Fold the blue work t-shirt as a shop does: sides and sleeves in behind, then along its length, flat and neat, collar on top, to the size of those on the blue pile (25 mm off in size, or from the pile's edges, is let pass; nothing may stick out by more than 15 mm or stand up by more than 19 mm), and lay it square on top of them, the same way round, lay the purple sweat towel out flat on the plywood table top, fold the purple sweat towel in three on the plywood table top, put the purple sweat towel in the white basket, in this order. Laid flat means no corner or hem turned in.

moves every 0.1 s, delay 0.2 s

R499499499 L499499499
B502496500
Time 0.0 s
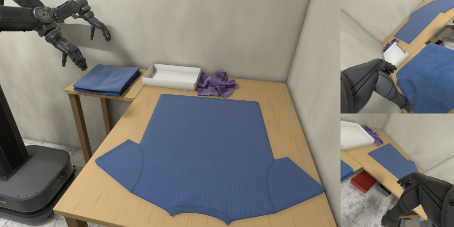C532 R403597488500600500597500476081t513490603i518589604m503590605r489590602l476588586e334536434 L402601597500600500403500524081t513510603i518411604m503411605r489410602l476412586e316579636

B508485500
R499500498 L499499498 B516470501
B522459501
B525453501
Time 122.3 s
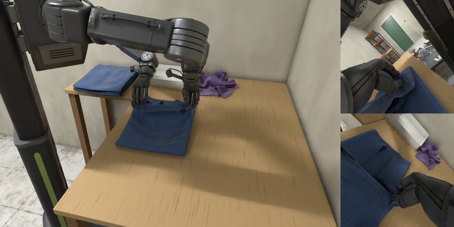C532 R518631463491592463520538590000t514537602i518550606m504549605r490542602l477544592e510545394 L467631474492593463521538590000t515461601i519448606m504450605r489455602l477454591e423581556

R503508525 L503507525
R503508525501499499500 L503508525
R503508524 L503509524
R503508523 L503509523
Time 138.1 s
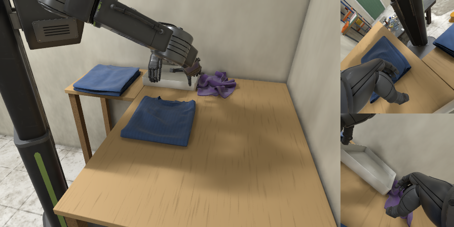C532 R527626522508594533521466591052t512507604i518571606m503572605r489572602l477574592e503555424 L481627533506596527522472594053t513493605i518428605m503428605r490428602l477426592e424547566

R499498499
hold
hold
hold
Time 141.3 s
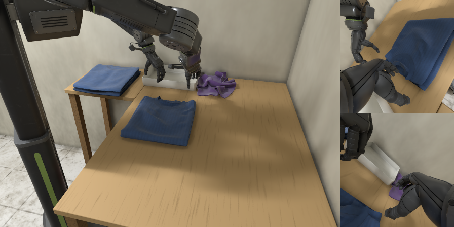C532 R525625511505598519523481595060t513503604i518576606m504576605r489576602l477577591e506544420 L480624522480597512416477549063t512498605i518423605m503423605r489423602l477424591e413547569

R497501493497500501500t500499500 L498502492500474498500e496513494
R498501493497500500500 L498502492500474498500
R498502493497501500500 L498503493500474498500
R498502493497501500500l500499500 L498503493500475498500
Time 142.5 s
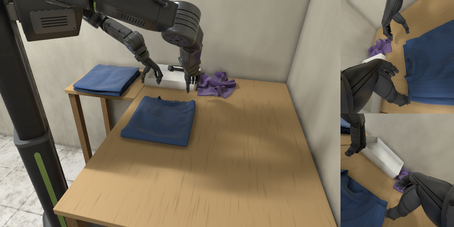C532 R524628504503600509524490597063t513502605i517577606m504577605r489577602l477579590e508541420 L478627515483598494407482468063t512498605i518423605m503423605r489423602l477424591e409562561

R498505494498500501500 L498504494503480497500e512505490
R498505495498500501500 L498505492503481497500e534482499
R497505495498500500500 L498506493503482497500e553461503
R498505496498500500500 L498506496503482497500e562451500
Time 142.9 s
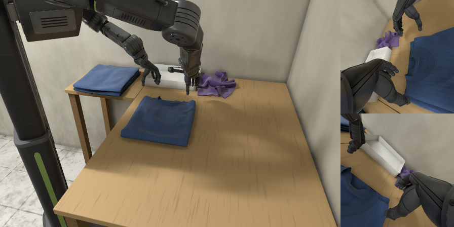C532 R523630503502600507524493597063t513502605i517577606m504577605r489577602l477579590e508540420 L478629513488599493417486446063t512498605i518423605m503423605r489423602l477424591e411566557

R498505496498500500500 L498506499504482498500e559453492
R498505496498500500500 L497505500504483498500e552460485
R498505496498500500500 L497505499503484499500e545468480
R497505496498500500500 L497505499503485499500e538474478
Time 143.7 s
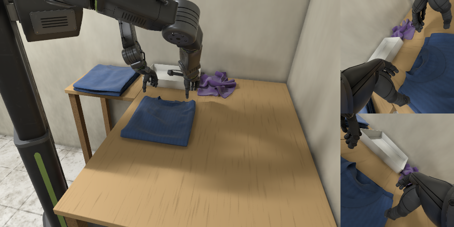C532 R523634500501600502524498597063t513502605i517577606m504577605r489577602l477579590e508540422 L477633511496600497443495418063t512498605i518423605m503423605r489423602l477424591e441544550

R498503497498500500500 L498505497502489499500e515494481
R498503497 L498504498502490499500e513496482
L498504498502491499500e510497485
R498502498499500500500 L499503498501492499500e508498488
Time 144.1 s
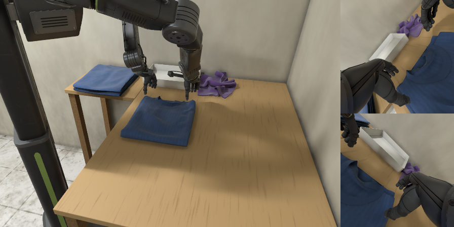C532 R523635499500600501524499597063t513502605i517577606m504577605r489577602l477579590e507540423 L477635510498600499455498411063t512498605i518423605m503423605r489423602l477424591e447541543

hold
hold
hold
hold
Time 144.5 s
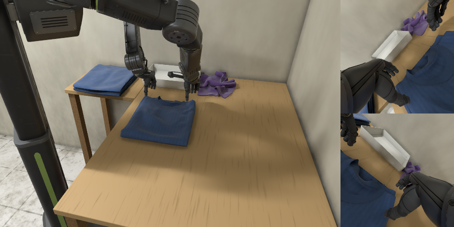C532 R523636499500600500524500597063t513502605i517577606m504577605r489577602l477579590e507540424 L477636510500600500462500407063t512498605i518423605m503423605r489423602l477424591e450540539

hold
hold
R497499500
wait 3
R498502500 L498502500
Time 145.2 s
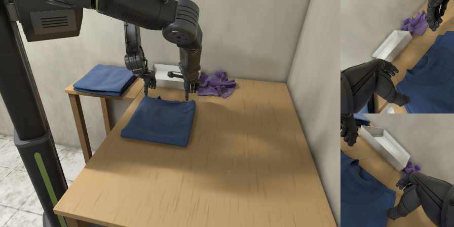C532 R522636499500600500524500597063t513502605i517577606m504577605r489577602l477579590e507540424 L477636510500600500462500407063t512498605i518423605m503423605r489423602l477424591e450540538

R498504500 L498504500
R498507500 L498507500
R498508500 L498508500
R498510500 L498510499
R498511500 L498511499501499499500
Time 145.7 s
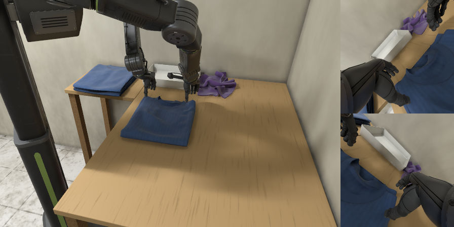C532 R522637499500600500524500597063t513502605i517577606m504577605r489577602l477579590e507541424 L477638510499600500462500407063t512498605i518423605m503423605r489423602l477424591e450541538

R498512500499500500500 L498513499
R498513500 L497513499
R498513500 L497513500e493514499
R497513500 L497513499e491516500
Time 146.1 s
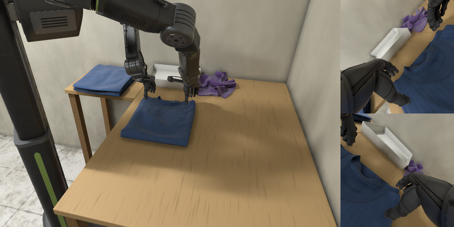C532 R522642499500600499524501597063t513502605i517577606m504577605r489577602l477579590e506543426 L477642510500600500463500407063t512498605i518423605m503423605r489423602l477424591e449545537

R497511500 L498512500e490516501
R498510500 L498511499e491515501
R499508500 L498509500e492513501
R498507500 L498507500e493511501
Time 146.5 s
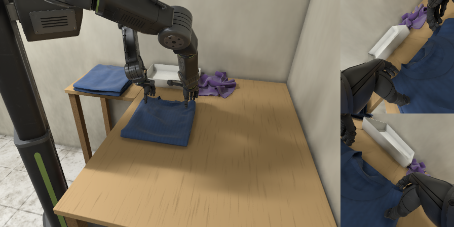C532 R522646499499600499524501597063t513502605i517577606m504577605r489577602l477579590e504545430 L476646509500600501463501407063t512498605i518423605m503423605r489423602l477424591e447549536

Le495507501
hold
hold
hold
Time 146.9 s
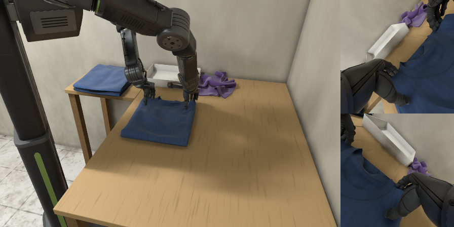C532 R522648499500600499524501597063t513502605i517577606m504577605r489577602l477579590e503547432 L476648510500600501463501407063t512498605i518423605m503423605r489423602l477424591e444553536

R498500499 L499500499
R498501499 L499502500
R498503499 L499503500
R498503499 L499503500
R498503500 L499503499
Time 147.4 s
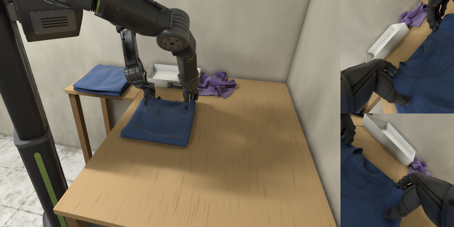C532 R522649499500600499524501597063t513502605i517577606m504577605r489577602l477579590e502547432 L476649509500600501463501407063t512498605i518423605m503423605r489423602l477424591e444554536

R498503500 L499503500
R498504499 L499503500
R498504499 L499503500
R498504499 L499503500
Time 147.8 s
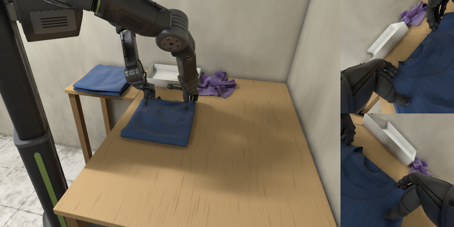C532 R522650499500600499524501597063t512502604i517577606m504577605r489577602l477579590e502548433 L476650509500600501463501407063t512498605i518423605m503423605r489423602l477424591e444555536

R498503499 L499503500
R498503499
Lm501500500
hold
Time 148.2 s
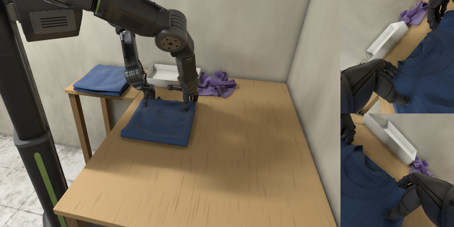C532 R522651499500600499524501597063t512502604i517577606m504577605r489577602l477579590e501549434 L476651509500600500463501407063t512498605i518423605m503423605r489423602l477424591e444555536

Ri501500499
Rt502500500
R499502499500500500500 L500502499
Lt501501499i499500500
Rm500501500
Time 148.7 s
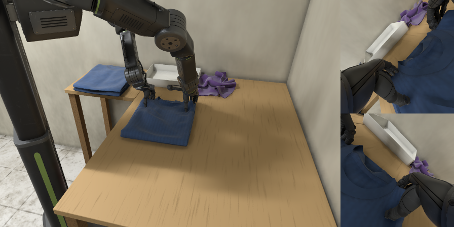C532 R522651499500600499524501597063t512501604i518577605m503577605r489577602l477579590e501549435 L476651509500600500463500407063t512498605i518423605m504423605r489423602l477424591e444555536

Ri500500501 L499502500t501501500
hold
Rt502500501 Lm500500501
hold
Rm499501501
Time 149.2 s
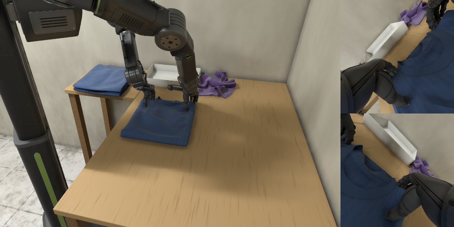C532 R522651499500600498524502597063t512501604i518577606m504577605r489577602l477579590e501548436 L476651509500600500463500407064t512499604i517423605m504423605r489423602l477424591e444555535

R498502499499500500500t502501500 L499502500499500500500t502500500
R498503499498500500500t501502500m500499500r500497500l500497501 L499502500498500501500i501499500
Rt501509500i500496500m500497499r500495500l500495501
Rt501517500i500491500m500494499 Lt501498501i501502501m500501500r500502500l500499500
Rt502529497i499485500m500491500r500496500l500497501 L499503500499500500500t500493501i500504501r500506500l500503500
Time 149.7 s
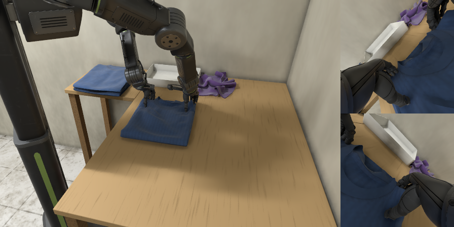C532 R522651499500600497524503597063t512502605i518577606m503577605r489577602l477578590e501548437 L476651509500600500463500407063t512499604i517423605m503423606r489423602l477424591e443555536

Rt502529496i500485499m500491500r500496500l500497500 Lt501486500i500508500m500504499
Rt501520497m500492500r500493500l500494500 Lt501477498i499512499m500506499
Ri500491498m500491499r500490500l500492500 Lt502467494i499517499m500509499
Rt500500499i500496500m500495500r500494500 Lt503465490i499519497m500512499r500505500l500504500
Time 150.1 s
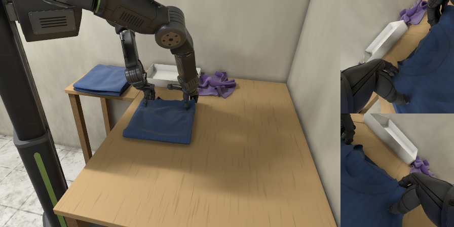C532 R522651499500600496524504597035t513520604i517566606m503569605r489571602l477573592e501547438 L476651509500600498463498407059t512496605i518425606m504423605r489427602l477427592e443555536

Rt500490502i500504501m500503501r500502500l500500501 L499502501t502479494m500512500r500509500l500509500
Rt499482502i500511501m500510501r500508500l500508500 L499502500t500495499i500509499m500510500r500512500l500512500
Rt499481502i500513501m500510501r500509500l501507500 L499502500t499505502i500504500r500511500l500510500
Rt500480501i500512500m500509501 Lt499506502m500505500r500508500l500508500
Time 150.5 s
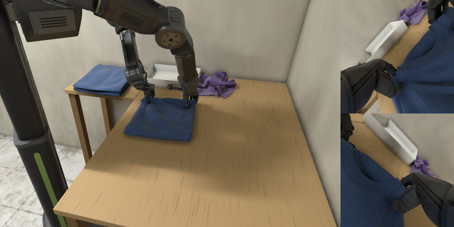C532 R522651499499600497524504597025t513524603i517561605m503563604r489565603l477566592e501547438 L476651509500600498463498407016t514466600i517440604m504434604r490432602l477431591e443555536

Rt500483499i500509499m500506500l500502500 Lt499505502r500506500
Rt500486499m500505500l499502500 L499503499t499505502i501501500m500502501
Rt500495500i500502500m500501500r500499500l499499500 Lt499504502
Rt500504500i500497500m500499500r500495500l500495500 Lt499506502i501498501m500499501r500499500l500498501
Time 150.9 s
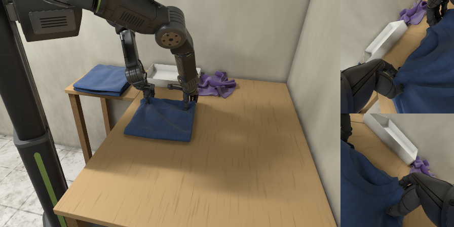C532 R522651500500600497524503597054t512507605i518573605m503573605r489573603l477573592e501547438 L476651510500600498463498407018t514472602i517442605m503439604r489443602l477442591e443555536

Rt501522499i500488500m500494500 Lt499512502i500493501m500494501r500491500l500492501
Rt503538493i500480499m500490499 Lt499517501i500489500m500491500r500486500l500489500
Rt504544487i500477496m500487498r500497500l500498500 Lt499516501i500488500m500490500r500487500l500487499
Rt503531489i500482496m500487498r500492500l500493500 Lt499515500i500489500m500491500
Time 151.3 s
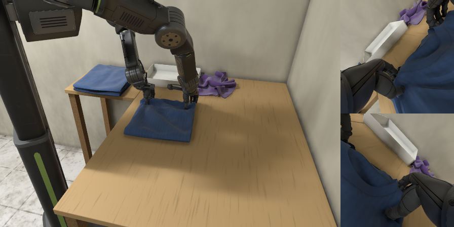C532 R522651499500600497524503597054t512506604i517572605m504572605r489570603l477570592e501547438 L476651509500600498463498407024t514476604i518441605m503439605r489442602l477440592e443555536

Rt501510496i500489497m500490499r500488500l500488500 Lt499512500i500492500l500495500
R498502499t499497503i500494500m500494501r500488500l500489500 Lt500511500i500494500m500495501
Rt499493503i500496500l500492500 Lt500509500m500497501
R498503498t499493503r501493499l500495500 L498502500t500508500
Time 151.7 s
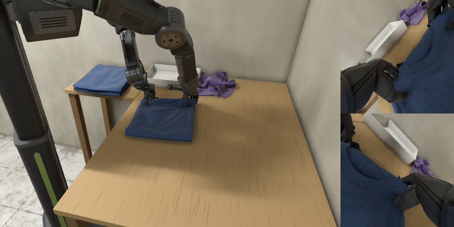C532 R522652499500600497524503597009t515537599i518557604m504559603r489563603l477563592e500547438 L476651509500600498463498407048t512490604i517430605m503429605r489430602l477428592e443555536

Ri500497500m500498500l500496500 L498503500t500502500i500499500m500499501r500502500l500501500
Rt499493503i500500501m500501501r500499500l500501500 Lt500496500i500502500m500501500r500504500l500505500
Rt499486503i500506501m500507501r500507500l500509500 Lt501478498i500511500m500505500
Rt498480503i500512500m500511500r500513500l500514500 Lt503462491i500519498m500510499
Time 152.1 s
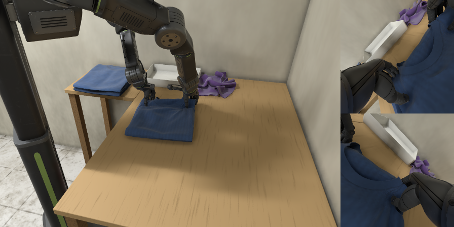C532 R522652500500600497524503597011t514532601i518556604m504556604r490554602l477554592e500548438 L476651509500600498463498407054t513495604i517428605m504428605r489430602l477428592e443555536

Rt499480502i500512500m500512500r500513499l500513500 Lt504458486i500523496m500512498r500503500l500502500
Rt499480502i500512500m500510501l500509499 Lt503472489i500518496m500512498r500507500l500506500
Rt499482501i500508500m500507501 Lt500492498i500511498m500510500r500510500l500510500
R498503498t499484501i500507500m500505501r500501500 Lt499502502i500507499m500506500r500510500l500509500
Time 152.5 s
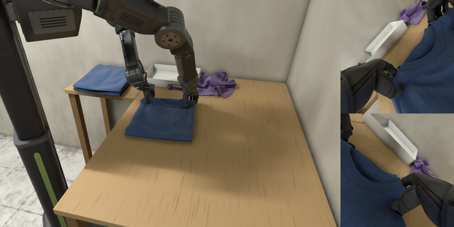C532 R522651499500600497524503597030t513521603i518564605m504564604r489565602l477566592e500547438 L476651509500600498463498407015t514466600i518441604m504436604r489434602l477433592e443555536

Rt499487500 L499503500t499505503i500505500m500504501r500508499l500507500
Rt500489500 Lt499505502r500506499l500505500
Rt500496500i500500501m500501500r500498500l500497500 Lt499504502i500503500
Rt500504500i500498500m499500500r500496500l500495500 Lt499505502i500501500m499500500r500501500l500499500
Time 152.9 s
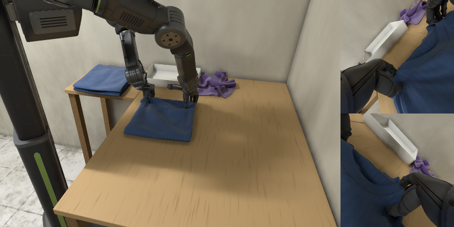C532 R522651500500600496524504597048t512509604i518571605m504569605r489569602l476571591e500547438 L476651509500600498463498407012t515467601i518443605m504442604r489443603l477443592e443555536

Rt502522497i500489499m500495499 Lt498511502i500495500m500496500r500494500l500492500
Rt503537490i500480497m500491499 L498503499t498516502i500491500m500492500r500490500l500489500
R499502498t504542485i499477496m500488498r500497500l500498500 Lt498516502i500491501m500492501r500489500l500489500
R499502499t503528489i499483496m500489498r500493500l501494500 Lt499516502i500491501m500493501
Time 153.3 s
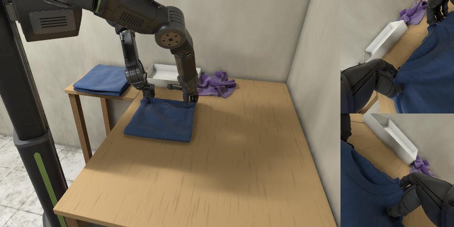C532 R522651499500600496524504597045t512511604i518569605m503568605r489566602l476567591e500547438 L476651510500600498463498407017t514472603i518443605m503442605r489444602l477443592e443555536

R499502499t501509498i500490498m500492500r500491500l501491500 Lt499514501i500493501m500495501
Rt500499502i500494499m500495500r500491500l500491500 Lt499513500i500494500
R498503499t500496503i500495500m500496501r500493500l500493500 L499503500t500511500i500495500m500497500
Rt499494503i500497500r500494500l500495500 L499503500t500509500
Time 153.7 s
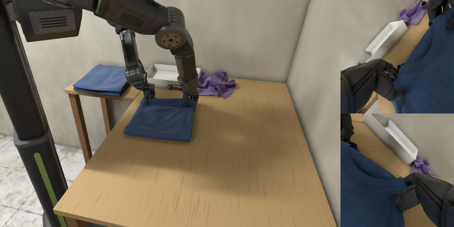C532 R522652499500600497524503597007t514537599i517556604m503558604r489560602l477561591e500547438 L476651509500600498463498407037t513484604i518435605m503434605r489434602l477432592e443555536

Rt499494502m500498500 Lt500503500i500499500m500500501r500502500
Rt499493502i500499500m500501500r500499500l500501501 Lt500495500i500502500m500501500r500505500l500504500
Rt499488503i500504501m500505501r500506500l500507501 Lt502477496i500511499m500506499
R498503498t499484503i500508501m500508501r500510500l500511500 Lt504463488i500519496m500510497
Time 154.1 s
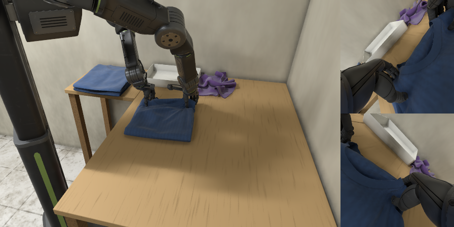C532 R522651500500600497524503597010t514532601i518555605m503555605r489553602l477553591e500547438 L476651509500600498463498407045t512490604i517433605m503433605r489434602l477432592e443555536

Rt499484503i500509501m500508501r500510500 Lt504460484i500522494m500512497r500502500l500503500
Rt499484502i500509500m500508500l500506499 L499503500t503476490i499516495m500510498r500506500l500506500
Rt499485502i500507500 L499503500t501492498i499510498m500506500r500507500l500507500
R498503497t499486501i500506500m500505500 Lt500499501i500506499m500504500l500506500
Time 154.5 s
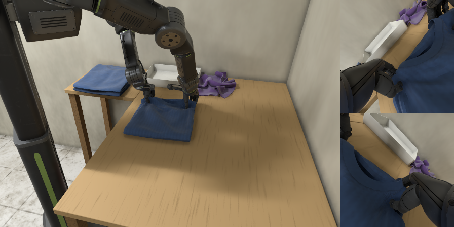C532 R522651500500600497524503597025t513523603i517560605m503561605r489563603l477564592e500547438 L476651509500600498463498407010t514465599i518444604m503440603r489439602l477437592e443555536

Rt500487501m500503501 Lt499502502i500504500m500503500r500506500l500505500
Lt499504502i500503500m500503500
R499503498t500496501i500501500r500498500l500498500 Lt499504502i500502501m500502501
Rt500503500i500499500m501500500r500496500l500497500 L498504500t499505502i500501501m500501501r501501499l500499500
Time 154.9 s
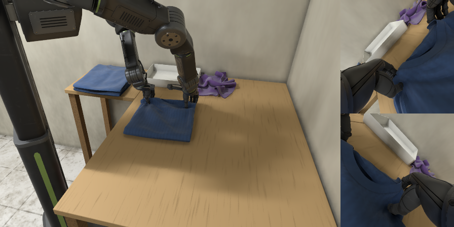C532 R522651500500600496524504597039t512514604i517566605m503566605r489564603l477566591e501547438 L476651509500600498463498407012t514468601i517444604m503442604r489444603l476445592e443555536

Rt502521496i500490499m500495499 Lt499509502i500497500m500498500r501497499l500495500
Rt503536488i500481496m500491498l500498500 L498504500t499512502i500494500m500496500r500493499l501492500
Rt505541482i500478494m500488497r500498500l500498500 Lt499512502i500494500r500493500l501492499
Rt503526488m500490498r500495500l500495500 L499503500t499512502i500494501m500496501
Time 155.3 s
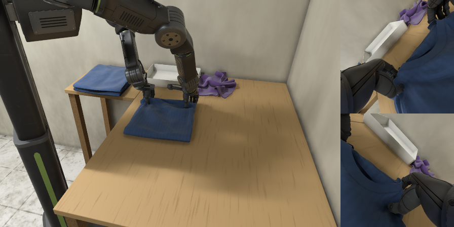C532 R522651499500600496524504597028t513521604i517561605m504563604r489561603l477563591e501547438 L476651509500600498463498407017t514472603i517444605m503442605r490444602l476443592e443555536

Rt501510496i499490497m500494499r500493500l500493500 Lt499512502i500495501
R498502499t500502500i499493499m500496500r500494500 L498503500t499512502i501495501
R498503499t500499501i499495499m500497500r501495500l500496500 Lt499507501i501498501m500501500r500502500l500502500
Rt500497502i500496500m500498501r501498500l500499500 Lt500497500i500501500r500506500l500506500
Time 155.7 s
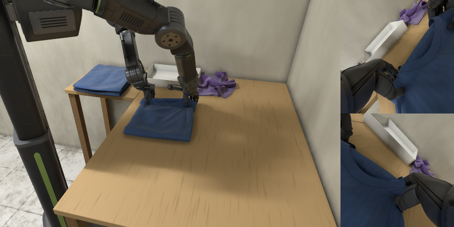C532 R522652499500600497524503597006t514537600i518555604m503557604r489556603l476557591e500547438 L476651509500600498463498407028t513479604i517440605m503438605r490438602l477436591e443555536

Rt499491503i500500501m500501500r500502500l500503500 Lt501488498i500505499m500504499
Rt499485504i500504501m500503501r500505499l500506500 Lt501481495i500509498m500505498
Rt499485504m500504501
Rt499485503i500505500r500504499 L499503501t501490497m500504499r500502500l500502500
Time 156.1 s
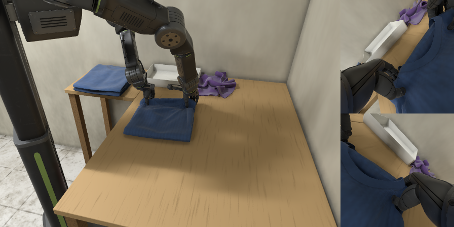C532 R522651500500600497524503597010t514533601i517555605m503556604r489555603l476557591e500547438 L476651509500600498463498407024t513477604i518441605m503440605r489443602l477442591e443555536

R498503498t499486502i500505500m500503500r500502500 Lt500498500i500502500m500502500
Rt499486502m500503501 Lt500501501i500501500m500501501r500502500l500502500
Rt499492502i500501501m500500501r500499500l501498500 L499503500r500502500l500502500
Rt500503500i500498500m500499500r500494500l501495500 Lt500498500i499502500m500502500r500503500
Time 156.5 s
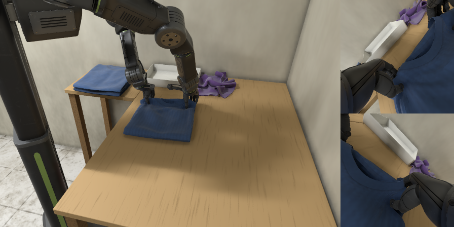C532 R522651500500600497524503597023t513523604i517559605m503559605r489560602l476561591e500547438 L476651509500600498463498407015t513470602i518444604m503442604r489444602l477443591e443555536

Rt502517496i500492499m500496499 Lt500499500
Rt503527490i500486496m500492497 Lt500500501i500501500l500501500
R499503499t503528489i500486496r500498500l500498500
Rt503524488i500486495m500492498r500497500l500498500 Lt501492498i500505499m501503499
